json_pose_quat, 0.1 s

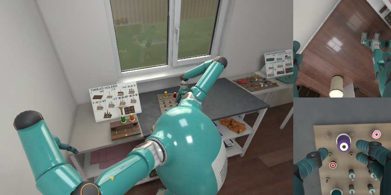R 212 -490 105, -11 13 -99, 74 67 0, 44, tips 0 -31 146, 12 30 146, -12 30 147. L 315 484 359, 0 0 -100, 0 -100 0, 126, tips 0 75 145, 12 -74 147, -12 -74 147. Base. Camera -195 528 892, 52 -65 -56, -80 -60 -6
{"right": {"position": [0.212, -0.490, 0.105], "rotation": [0.075, -0.405, -0.910, -0.036], "gripper": 0.044, "thumb": [0.000, -0.031, 0.146], "index": [0.012, 0.030, 0.146], "middle": [-0.012, 0.030, 0.147]}, "left": {"position": [0.315, 0.484, 0.359], "rotation": [0.001, 1.000, 0.000, 0.000], "gripper": 0.126, "thumb": [0.000, 0.075, 0.145], "index": [0.012, -0.074, 0.147], "middle": [-0.012, -0.074, 0.147]}, "base": [0.000, 0.000, 0.000]}

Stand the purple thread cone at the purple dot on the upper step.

{"right": {"position": [0.212, -0.490, 0.107], "rotation": [0.076, -0.377, -0.922, -0.033], "thumb": [0.000, -0.031, 0.145], "middle": [-0.012, 0.031, 0.146]}}
